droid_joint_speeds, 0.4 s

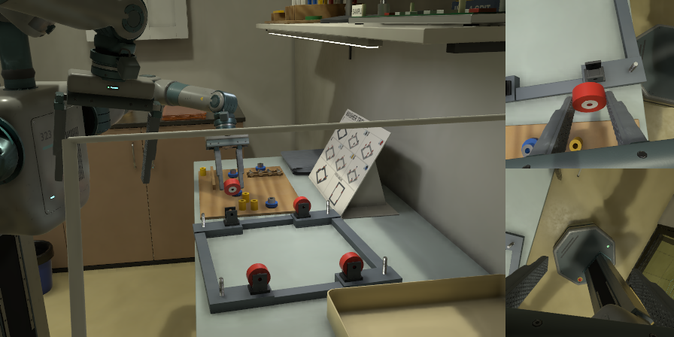R joints 159 42 -131 130 -35 80 -60, 334 -224 356, -21 0 -98, -85 -50 18, 128. L joints 89 94 -93 126 -75 67 -41, 414 411 120, 15 -41 -90, -94 -35 0, 49. Torso joints 659. Base. Camera 710 -953 594, -16 94 -29, 99 16 -3

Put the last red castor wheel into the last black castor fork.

[0.00, 0.00, 0.00, 0.00, 0.00, 0.00, 0.00, 0.00, -0.15, -0.03, -0.14, 0.05, 0.13, -0.48, -0.19, 0.70, 0.000, 0.000, 0.000, 0.000]
